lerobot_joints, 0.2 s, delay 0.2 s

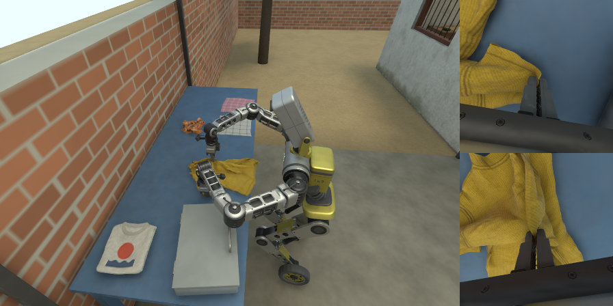R joints 109 11 -106 69 -68 86 47, 515 -36 84, 0 0 -100, 12 -99 0, 4. L joints 91 42 -87 94 92 -91 -121, 480 183 27, 1 -5 -100, -12 99 -5, 3. Torso joints 239. Base. Camera 159 952 1013, 19 -74 -65, -97 -24 -1
{"right_j1.pos": 109.3, "right_j2.pos": 10.8, "right_j3.pos": -106.1, "right_j4.pos": 68.6, "right_j5.pos": -68.0, "right_j6.pos": 85.9, "right_j7.pos": 47.4, "right_grip.pos": 4, "left_j1.pos": 90.8, "left_j2.pos": 42.0, "left_j3.pos": -86.8, "left_j4.pos": 93.6, "left_j5.pos": 92.2, "left_j6.pos": -91.2, "left_j7.pos": -121.5, "left_grip.pos": 3, "t1.pos": 238.9, "forward.pos": 0.0, "left.pos": 0.0, "turn_left.pos": 0.0}

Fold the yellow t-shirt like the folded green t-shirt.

{"right_j1.pos": 106.1, "right_j2.pos": 9.4, "right_j3.pos": -107.5, "right_j4.pos": 70.5, "right_j5.pos": -70.1, "right_j6.pos": 81.9, "right_j7.pos": 50.3, "right_grip.pos": 5, "left_j1.pos": 90.8, "left_j2.pos": 42.0, "left_j3.pos": -86.8, "left_j4.pos": 93.6, "left_j5.pos": 92.2, "left_j6.pos": -91.2, "left_j7.pos": -121.4, "left_grip.pos": 0, "t1.pos": 238.9, "forward.pos": 0.0, "left.pos": 0.0, "turn_left.pos": 0.0}
